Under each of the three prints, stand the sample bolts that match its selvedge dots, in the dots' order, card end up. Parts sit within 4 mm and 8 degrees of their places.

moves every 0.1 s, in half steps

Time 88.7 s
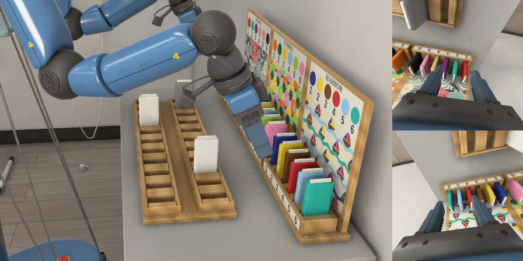C526 R533600438541591506484500599059e439575461 L509600595542591506485500599059e412579583

hold
hold
hold
hold
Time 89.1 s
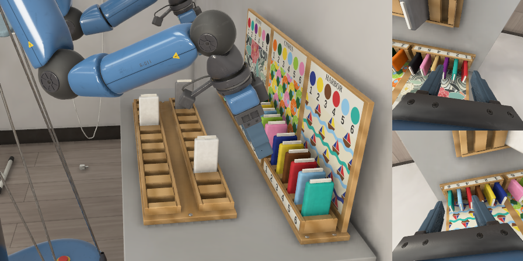C526 R533600438542591506484500599059e439575461 L509600595542591506485500599059e412579583

done
